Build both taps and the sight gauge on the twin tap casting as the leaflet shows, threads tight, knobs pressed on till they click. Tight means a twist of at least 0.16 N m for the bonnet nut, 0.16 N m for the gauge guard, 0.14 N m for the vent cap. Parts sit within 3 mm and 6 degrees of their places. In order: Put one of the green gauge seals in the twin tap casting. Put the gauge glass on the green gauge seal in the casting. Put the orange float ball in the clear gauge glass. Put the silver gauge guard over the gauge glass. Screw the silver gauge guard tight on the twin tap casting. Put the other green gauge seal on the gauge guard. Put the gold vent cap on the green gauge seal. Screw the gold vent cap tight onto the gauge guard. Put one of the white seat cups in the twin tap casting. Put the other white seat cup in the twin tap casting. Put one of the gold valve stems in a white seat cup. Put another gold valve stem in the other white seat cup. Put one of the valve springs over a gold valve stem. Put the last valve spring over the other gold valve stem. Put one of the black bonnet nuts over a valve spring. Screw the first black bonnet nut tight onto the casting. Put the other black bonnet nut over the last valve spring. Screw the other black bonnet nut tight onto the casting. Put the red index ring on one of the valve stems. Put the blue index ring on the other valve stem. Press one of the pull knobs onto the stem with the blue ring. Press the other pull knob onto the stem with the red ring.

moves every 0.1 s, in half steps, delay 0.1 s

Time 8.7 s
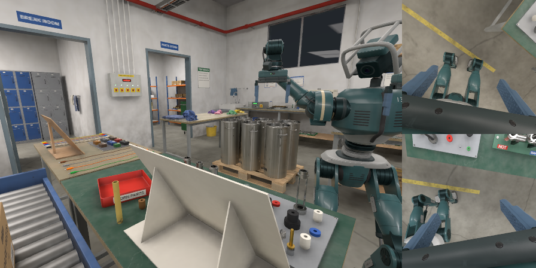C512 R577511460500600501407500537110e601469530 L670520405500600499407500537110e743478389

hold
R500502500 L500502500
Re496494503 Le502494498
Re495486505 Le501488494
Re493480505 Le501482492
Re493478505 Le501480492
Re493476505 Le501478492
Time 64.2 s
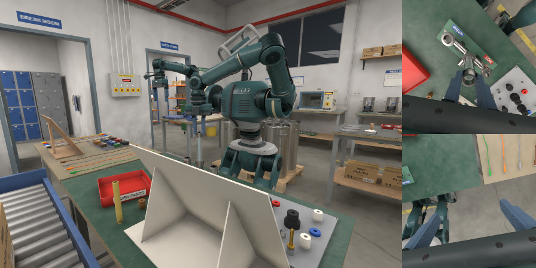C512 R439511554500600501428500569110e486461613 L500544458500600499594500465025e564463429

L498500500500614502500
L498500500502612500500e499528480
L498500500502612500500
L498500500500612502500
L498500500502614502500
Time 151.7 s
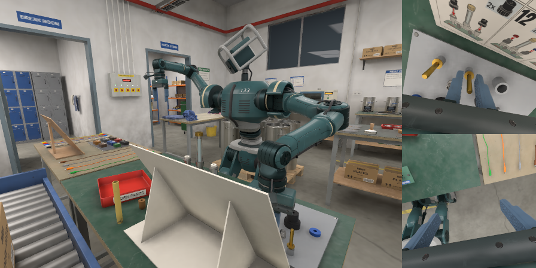C512 R439511554500600501428500569110e486461613 L547592363500600500417500556021e608519404

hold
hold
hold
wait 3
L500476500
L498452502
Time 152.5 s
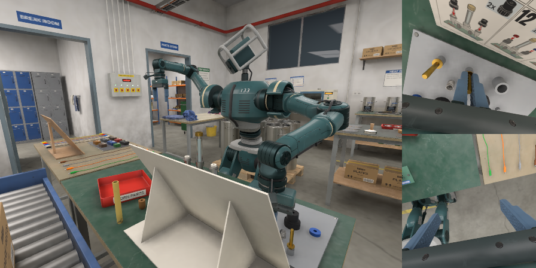C512 R439511554500600501428500569110e486461613 L547592363500600500417500556007e607519404

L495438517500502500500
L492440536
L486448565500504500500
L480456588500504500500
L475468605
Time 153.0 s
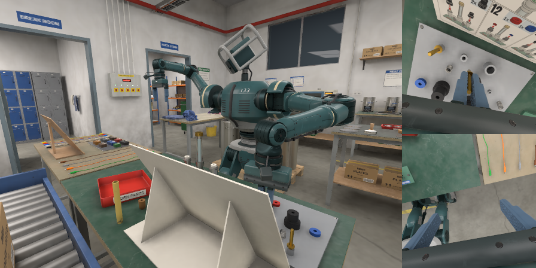C512 R439511554500600501428500569110e486461613 L545579370500600500418500557007e612514404

L473476610502502500500
L474484612502504500500
L474486612502504500500e489490498
L472486612502504500500
L472484614
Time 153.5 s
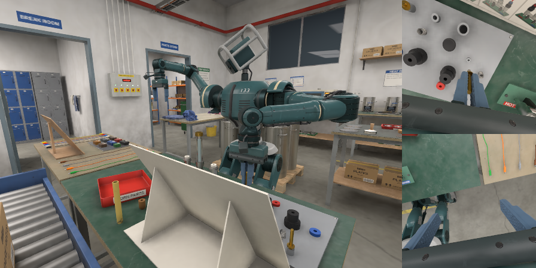C512 R439511554500600501428500569110e486461613 L539572398500600499419500559007e613512404

L474486612502504500500
L473484610
L473484610502504500500
L473486610
L474486612500504500500
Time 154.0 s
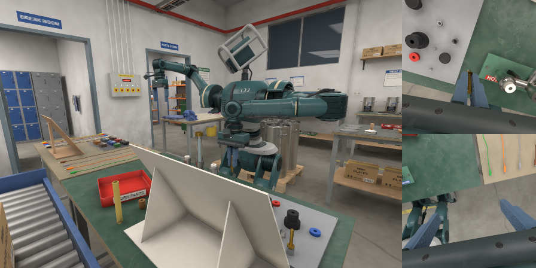C512 R439511554500600501428500569110e486461613 L531568430500600500421500562007e599511403

L472484612e410488509
L473484610500504500500
L474486612
L469484610502502500500
L463482605502504500500
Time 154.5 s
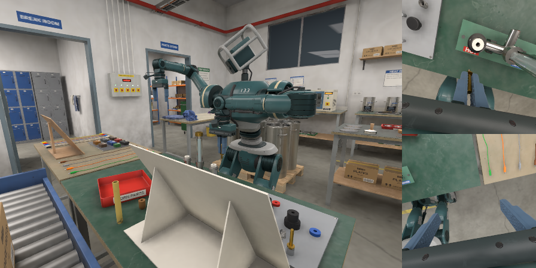C512 R439511554500600501428500569110e486461613 L524564456500600499423500564007e579509406

L451482599
L440482591502504500500
L425480573
L415480550
L412482520500504502500
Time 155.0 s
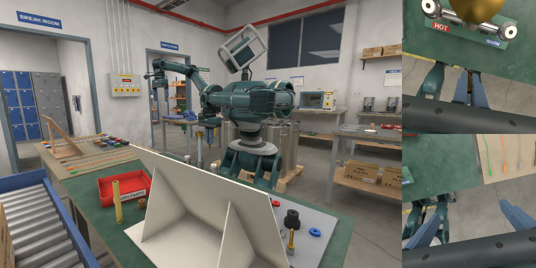C512 R439511554500600501428500569110e486461613 L510560481501600500425501566007e553507419

L414488494
L422496466500504502500
L433506448
L449522450500504502500
L466536463
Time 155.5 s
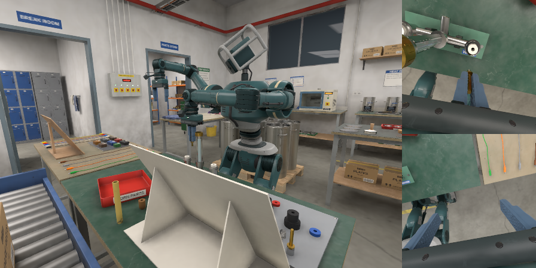C512 R439511554500600501428500569110e486461613 L488558477501600500427500568007e544507427

L482540479
L492532489
L497518496
hold
hold
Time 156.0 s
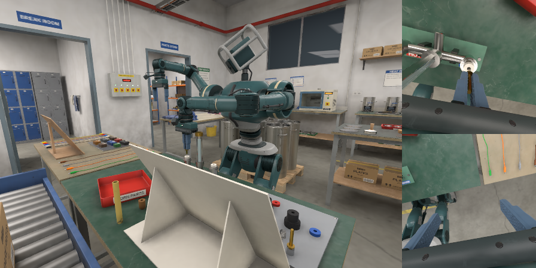C512 R439511554500600501428500569110e486461613 L484565473500600500428500569007e544510427

hold
hold
L500508500
L500516500
L500520500
L500518500
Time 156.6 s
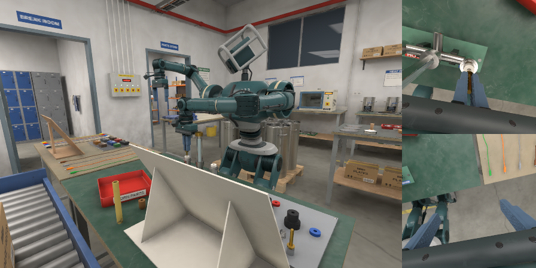C512 R439511554500600501428500569110e486461613 L485567473500600500428500569007e544511427

L500518500
L500520500
L500520500
L500514500
L500508500
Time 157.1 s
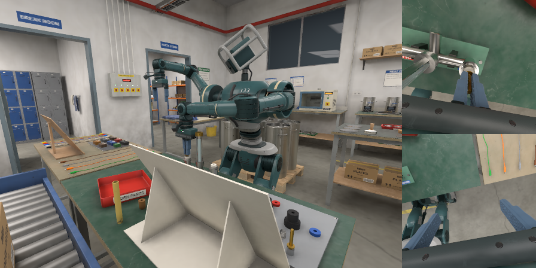C512 R439511554500600501428500569110e486461613 L485572473500600500428500569007e544513427

hold
hold
L500500500500500500513
hold
hold
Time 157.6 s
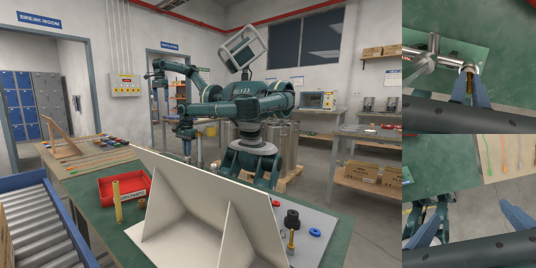C512 R439511554500600501428500569110e486461613 L485573473500600500428500569017e544514427

hold
hold
hold
L500476500
L500450500
L500420500
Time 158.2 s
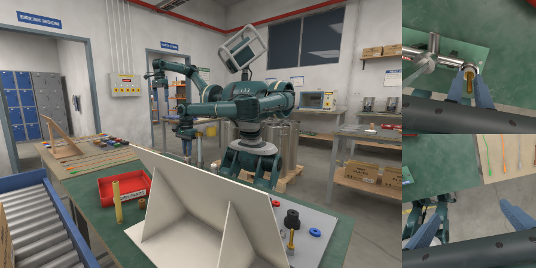C512 R439511554500600501428500569110e486461613 L485571473500600500428500569020e544513427

L500404500500498500500
L502392498500496500500
L505390493500496498500
L513400480500494498500
L521420466500494500500
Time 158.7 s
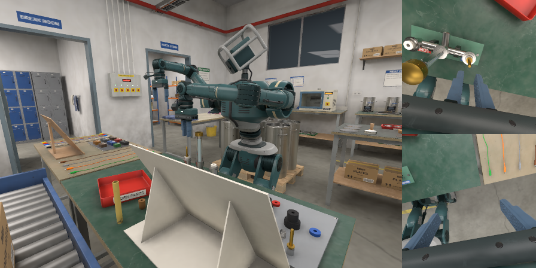C512 R439511554500600501428500569110e486461613 L485546473500600500426500567020e544500427

L532444448500494500500
L540468433500494500500e554472459
L549494417500494500500e571476450
L554512408500494500500e580492446
L557524405500494498500
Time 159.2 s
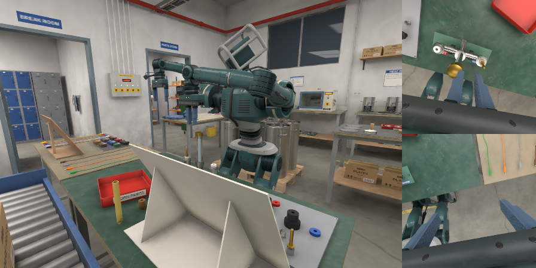C512 R439511554500600501428500569110e486461613 L494534458499600500422499563020e557492419

L557528403500494498500
L557528405500494500500
L557528405500494500500
L557528403500494500500
L557530403500494498500
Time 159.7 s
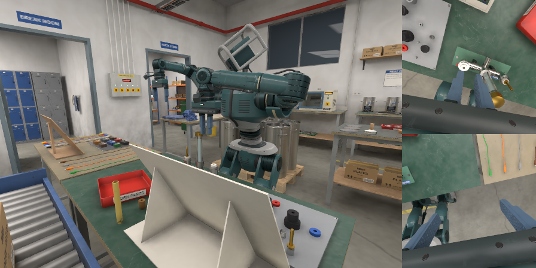C512 R439511554500600500428500569110e486461613 L510541431500600500419499558020e583498406

L557528403498494498500
L557528405498494500500
L557528403500492500500
L557528403500492500500e564512498
L557528405500494498500e559510500
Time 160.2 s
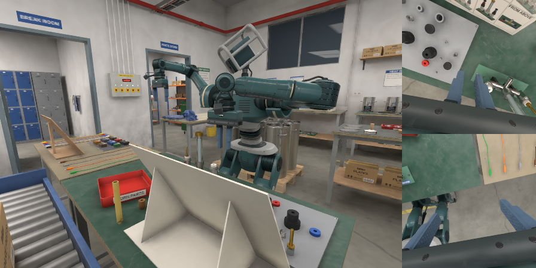C512 R439511554500600500428500569110e486461613 L524548409500600500416499554020e598503403

L557526403498494500500e549506502
L557528403498494500500
L555528406500494500500
L557528405500494500500
L555528406498494500500
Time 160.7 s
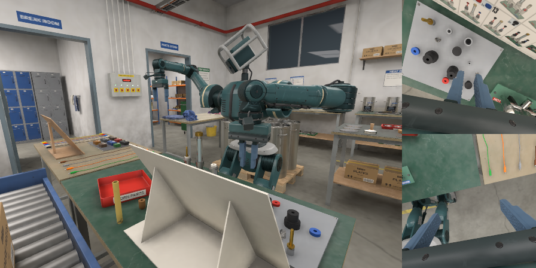C512 R439511554500600501428500569110e486461613 L539555384500600501413500549020e611506404

L555532406498494500500
L554540408500494500500
L550550419500494500500
L542560432498494498500
L527562453498494498500
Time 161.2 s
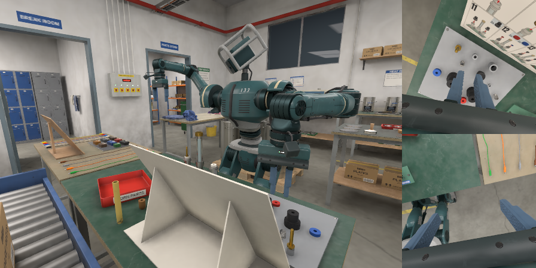C512 R439511554500600501428500569110e486461613 L553565360500600501411499545020e614509404

L515560469498494500500
L506548485
L503536495500496500500
L500518500
hold
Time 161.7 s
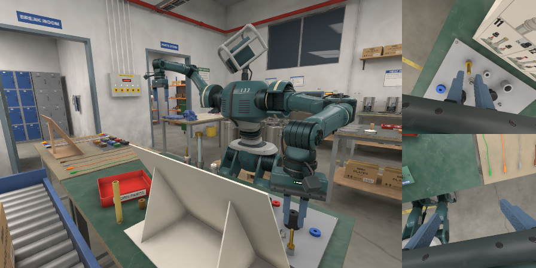C512 R439511554500600501428500569110e486461613 L558578353500600500409500541020e612514404

hold
hold
hold
L500522500
L500544500
L500556500
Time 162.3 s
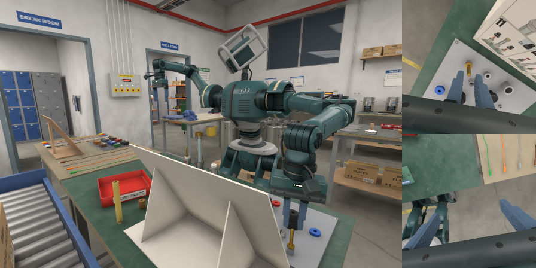C512 R439511554500600501428500569110e486461613 L558581353500600500408500540020e611515404

L500550500
L500538500498500500500
L500524500
hold
L500504500
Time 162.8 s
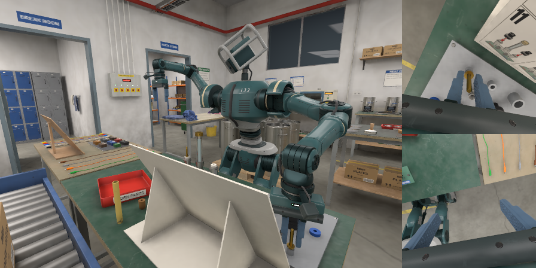C512 R439511554500600501428500569110e486461613 L558592353500600500408500540020e610520404

hold
L500500500500500500480
hold
hold
hold
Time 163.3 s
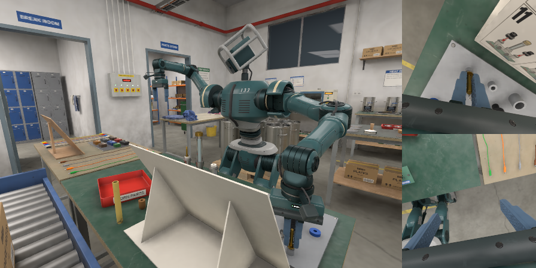C512 R439511554500600501428500569110e486461613 L558592353500600500409500540008e610520404

hold
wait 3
L500478500
L498458502500502500500
L493450517500504500500
L484456537500508500500
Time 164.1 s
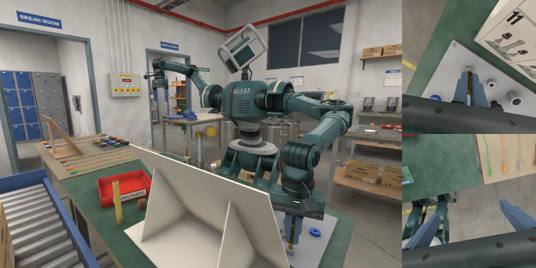C512 R439511554500600501428500569110e486461613 L558588353500600500409500541007e611518404

L472460561502510500500
L461466583502510500500
L457472594500508500500
L455478597500508500500
L455480597502510500500
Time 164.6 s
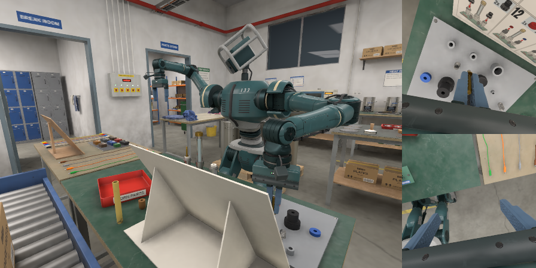C512 R439511554500600501428500569110e486461613 L550578370500600499412500548007e616514405

L455480597502510500500
L453478599502510500500
L453478599502510500500e471492495
L455478599502510500500e465488494
L457480596500508500500
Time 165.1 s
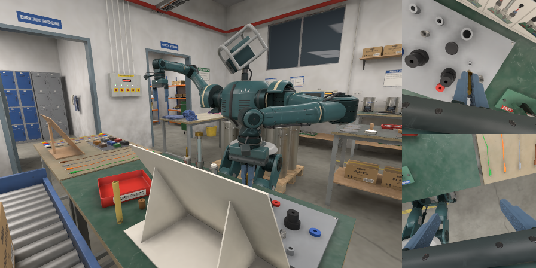C512 R439511554500600501428500569110e486461613 L538573395500600500417500555007e612513404

L455480597500508500500
L455478597502510500500
L455480597502510500500
L455478597502510500500
L458480592500510500500
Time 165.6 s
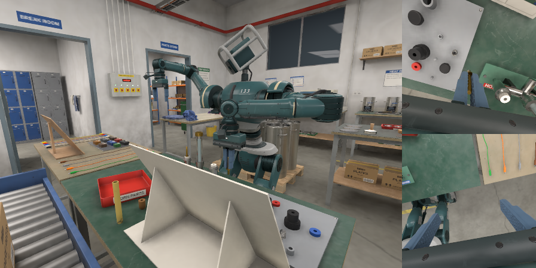C512 R439511554500600501428500569110e486462613 L526567420500600500421500562007e599512403

L461484583500510500500
L467490570500508500500
L473498559502508500500
L482508539502506502500
L488514524500504502500
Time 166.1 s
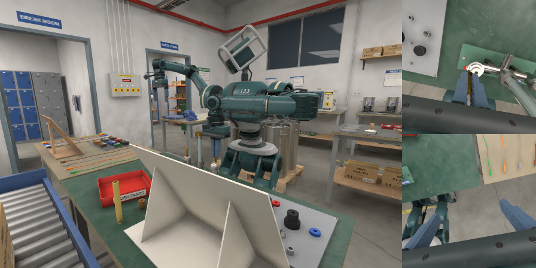C512 R439511554500600501428500569110e486462613 L517564441501600499427501568007e582511405

hold
L499504504
hold
hold
hold
L500506500
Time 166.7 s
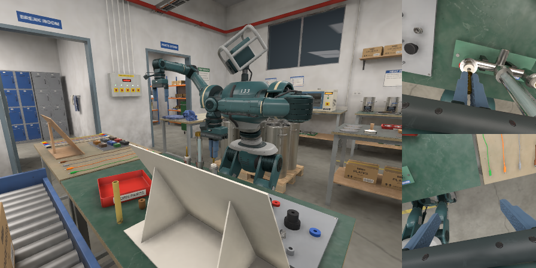C512 R439511554500600501428500569110e486462613 L515566444500600500428500569007e580512406

L500514500
L500518500
L500516500
L500518500
L500520500
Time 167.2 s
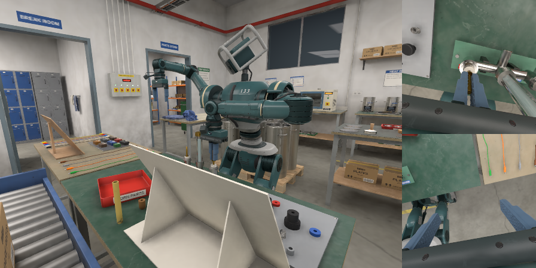C512 R439511554500600501428500569110e486462613 L515569444500600500428500569007e580514406

L500520500
L500514500
L500508500
hold
hold
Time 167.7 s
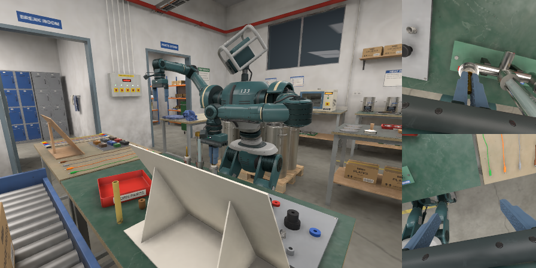C512 R439511554500600501428500569110e486462613 L515573444500600500428500569007e580516406

L500500500500500500513
hold
hold
hold
hold
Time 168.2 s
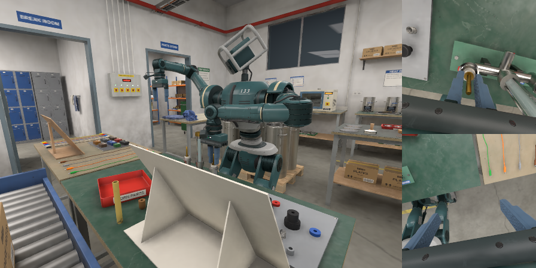C512 R439511554500600501428500569110e486462613 L515573444500600500428500569020e580516406

hold
hold
L500476500
L500452500
L502432498
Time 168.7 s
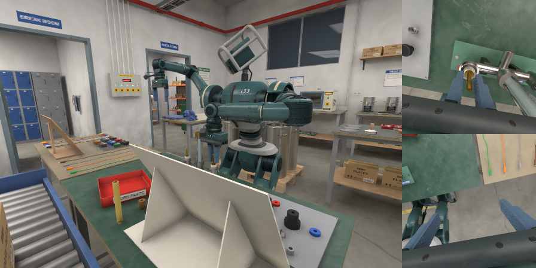C512 R439511554500600501428500569110e486462613 L515568444500600500428500569020e580513406

L505428493500500500510
L511444480
L520468464
L535494440e557492489
L546516420e575502488
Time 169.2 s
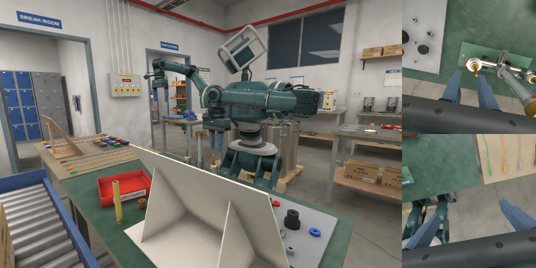C512 R439511554500600501428500569110e486462613 L518556438499600500428500569030e584508405

L550536411e582510491
L551548413
L546560420
L541572428
L531584444
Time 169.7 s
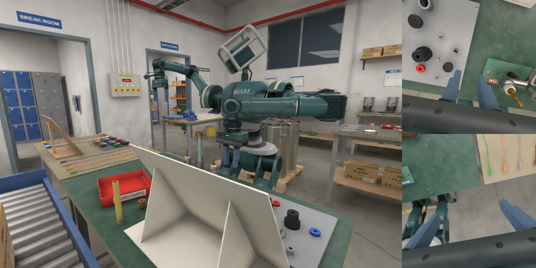C512 R439511554500600501428500569110e486462613 L531568417500600500428500569030e603511403

L522586460
L513578478
L508568487
L503552493
L502534500
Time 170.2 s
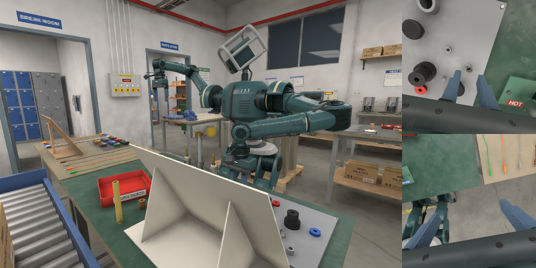C512 R439511554500600501428500569110e486461613 L535588409500600500428500569030e609519404

L500518500
hold
hold
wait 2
L498514500
L498530500
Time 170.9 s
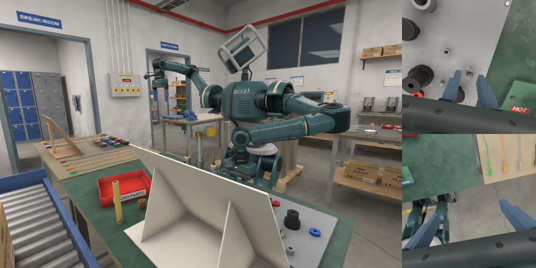C512 R439511554500600501428500569110e486461613 L535592409500600500428500569030e609521404

L500532500
L500522500
hold
hold
hold
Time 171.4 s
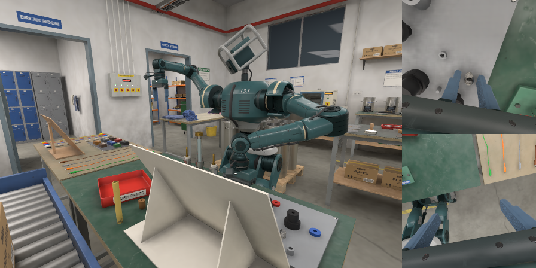C512 R439511554500600501428500569110e486461613 L535597409500600500428500569030e608523405

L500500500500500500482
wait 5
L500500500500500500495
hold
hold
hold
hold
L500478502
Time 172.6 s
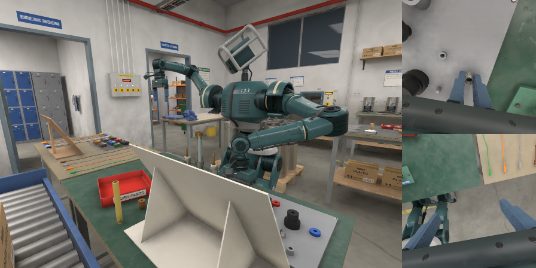C512 R439511554500600501428500569110e486461613 L535597409500600500428500569015e608523405

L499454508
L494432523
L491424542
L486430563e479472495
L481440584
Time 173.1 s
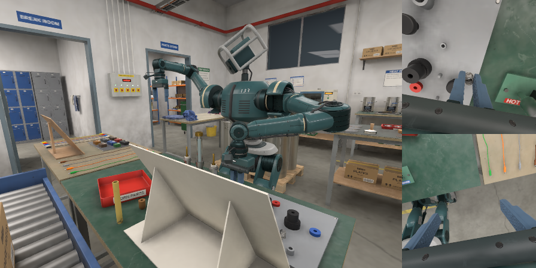C512 R439511554500600501428500569110e486461613 L534585413500600499428500569015e608519404

L477456597
L476466603
L477472605
L475474605
L475474605
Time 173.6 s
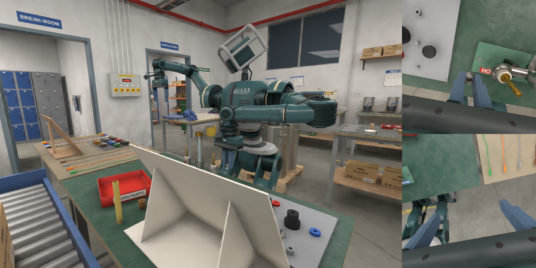C512 R439511554500600501428500569110e486461613 L528573438500600499428500569015e595516404

L475474605
L473474606
L470472604
L462470600502500500500e398480543
L450468591e401480551
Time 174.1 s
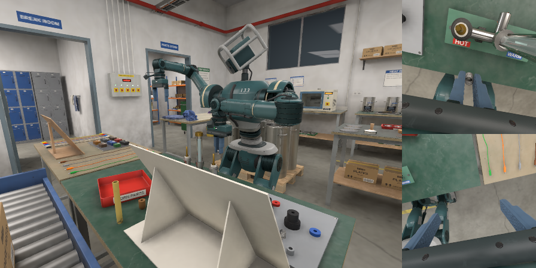C512 R439511554500600501428500569110e486461613 L521566465500600499428500569015e571515409

L436468577e406480558
L425466561
L417468538
L413472514
L418482485
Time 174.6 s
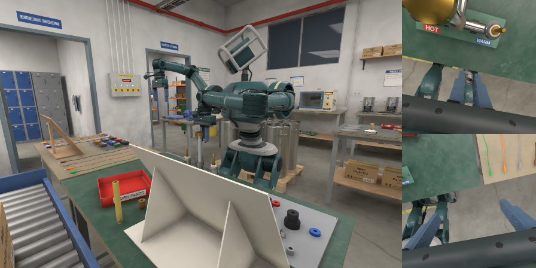C512 R439511554500600501428500569110e486462613 L504558483500600500428500569015e548509423

L427490463
L439502451
L452510453
L470518466
L485520482
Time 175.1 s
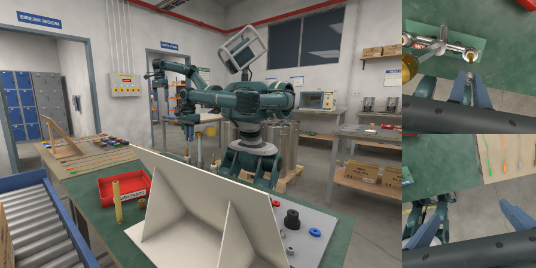C512 R439511554500600501428500569110e486462613 L487556476500600500428500569015e544508427

L492514491
hold
L500500500
hold
hold
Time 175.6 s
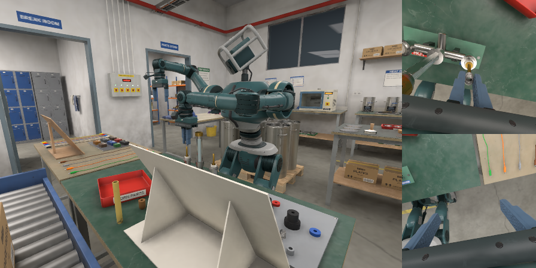C512 R439511554500600501428500569110e486462613 L484559473500600500428500569015e544509427

hold
L500506500
L498512500
L498516500
L498518500
L500528498
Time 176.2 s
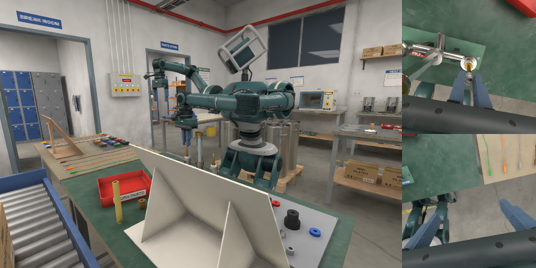C512 R439511554500600501428500569110e486462613 L484561473500600500428500569015e544510427

L500540500
L500542500
L500538500
L500528500
L500516500
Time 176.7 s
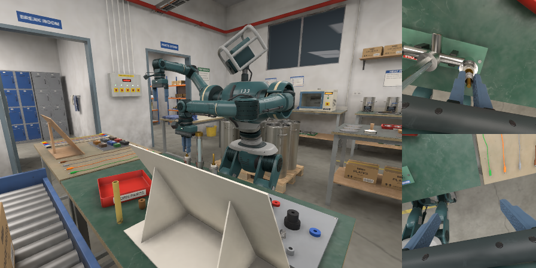C512 R439511554500600501428500569110e486462613 L484571473500600500428500569015e544515428

L500506500
hold
hold
L500500500500500500510
L500500500500500500509
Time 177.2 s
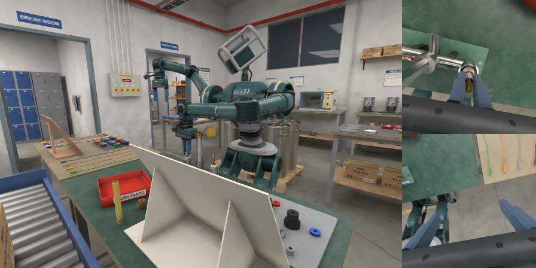C512 R439511554500600501428500569110e486462613 L484572473500600500428500569015e544516428

hold
hold
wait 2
L500478500
L500454500
L502438502
